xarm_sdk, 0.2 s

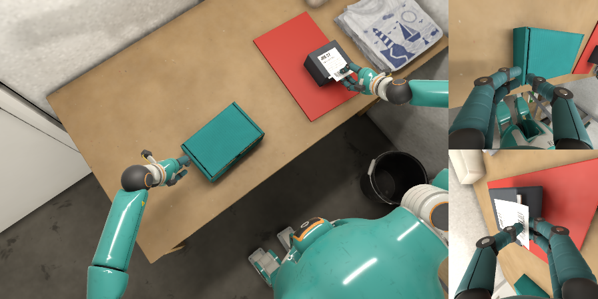R 484 -468 93, 71 -5 -70, -70 5 -72, 0, tips 0 -8 145, 12 7 146, -12 7 146. L 518 167 151, 5 -47 -88, 9 -88 47, 7, tips 0 12 146, 12 -11 147, -12 -11 146. Base. Camera 290 181 1112, 20 -15 -97, -58 -81 0
right.set_servo_cartesian([484.3, -467.8, 92.7, -134.2, 0.1, -94.4])
right.set_gripper_position(0)
right.move_thumb(0.0, -8.4, 145.2)
right.move_index(11.5, 6.7, 146.1)
right.move_middle(-11.5, 6.6, 146.2)
left.set_servo_cartesian([518.0, 166.9, 151.5, 152.1, 0.2, 6.0])
left.set_gripper_position(44)
left.move_thumb(0.0, 12.3, 145.6)
left.move_index(11.5, -11.3, 146.8)
left.move_middle(-11.5, -11.3, 146.5)
base.move(0.0, 0.0, 0.0)

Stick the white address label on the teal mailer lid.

right.set_servo_cartesian([483.4, -468.0, 92.4, -134.4, 0.2, -94.4])
right.move_thumb(0.0, 1.0, 141.2)
right.move_index(11.5, 0.7, 143.8)
right.move_middle(-11.5, 0.1, 143.5)
left.set_servo_cartesian([518.1, 166.8, 151.3, 152.1, 0.2, 6.0])
left.set_gripper_position(42)
left.move_thumb(0.0, 12.3, 145.9)
left.move_index(11.5, -11.2, 146.9)
left.move_middle(-11.5, -10.5, 146.4)
base.move(0.1, -0.1, 0.0)
